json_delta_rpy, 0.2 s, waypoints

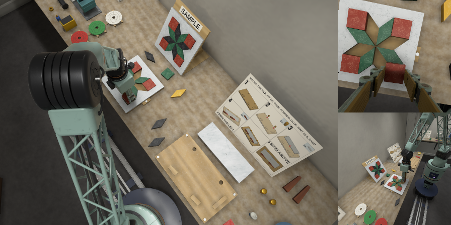R 565 -374 74, -2 -1 -100, -100 -4 2, 53. Base. Camera 23 -239 1272, 27 -19 -94, -61 -79 -1

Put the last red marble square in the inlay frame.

{"arm": {"position": {"x": 1.9, "y": 0.6, "z": -5.8}, "rotation": {"roll": 0.6, "pitch": -0.7, "yaw": -2.5}, "grip": 0.25}, "base": {"forward": 0.0, "left": 0.1, "turn_left": 0.0}}
